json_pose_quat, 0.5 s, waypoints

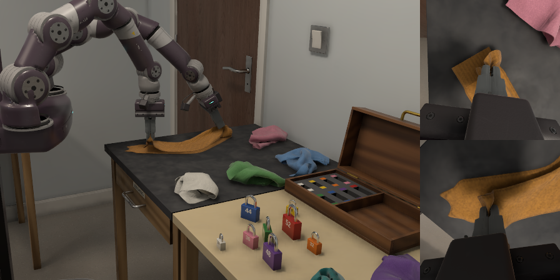R 403 37 869, 0 0 -100, 100 -9 0, 4. L 658 134 876, 46 7 -88, 15 -99 0, 3. Base. Camera 314 -1503 1363, 18 93 -31, 98 -18 2
{"right": {"position": [0.403, 0.037, 0.869], "rotation": [0.001, 0.740, 0.673, 0.000], "gripper": 0.004}, "left": {"position": [0.658, 0.134, 0.876], "rotation": [0.019, -0.967, -0.075, -0.241], "gripper": 0.003}, "base": [0.000, 0.000, 0.000]}

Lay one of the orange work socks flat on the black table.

{"right": {"position": [0.398, 0.049, 0.845], "rotation": [0.000, 0.739, 0.673, 0.002], "gripper": 0.001}, "left": {"position": [0.655, 0.146, 0.851]}}
